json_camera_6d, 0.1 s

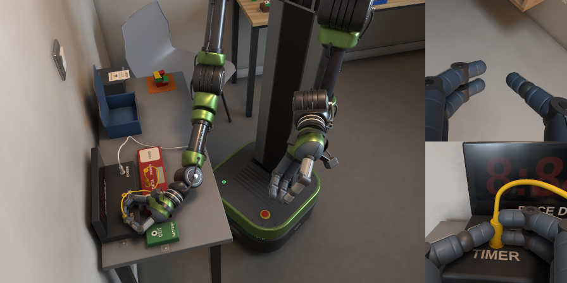R -268 228 1062, -95 26 -17, -31 -75 59, 3, tips 0 -10 126, 12 10 130, -12 11 130. L 145 111 733, -46 88 -14, 27 -2 -96, 23, tips 0 20 145, 12 -19 147, -12 -19 147. Base. Camera 979, -2 -68 -73
{"right": {"position": [-0.268, 0.228, 1.062], "rotation": [-0.032, -0.609, -0.793, -0.310, -0.748, 0.587], "gripper": 0.003, "thumb": [0.000, -0.010, 0.126], "index": [0.012, 0.010, 0.130], "middle": [-0.012, 0.011, 0.130]}, "left": {"position": [0.145, 0.111, 0.733], "rotation": [0.849, 0.479, 0.226, 0.266, -0.016, -0.964], "gripper": 0.023, "thumb": [0.000, 0.020, 0.145], "index": [0.012, -0.019, 0.147], "middle": [-0.012, -0.019, 0.147]}, "base": [0.000, 0.000, 0.000]}

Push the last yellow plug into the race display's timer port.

{"right": {"position": [-0.267, 0.236, 1.074], "rotation": [-0.045, -0.599, -0.800, -0.311, -0.752, 0.581], "gripper": 0.000, "thumb": [0.000, 0.003, 0.118], "index": [0.012, -0.003, 0.123], "middle": [-0.012, -0.003, 0.122]}, "left": {"position": [0.144, 0.112, 0.733], "rotation": [0.849, 0.478, 0.225, 0.265, -0.016, -0.964], "gripper": 0.023, "thumb": [0.000, 0.020, 0.145], "index": [0.012, -0.019, 0.146], "middle": [-0.012, -0.019, 0.146]}, "base": [0.000, 0.000, 0.000]}
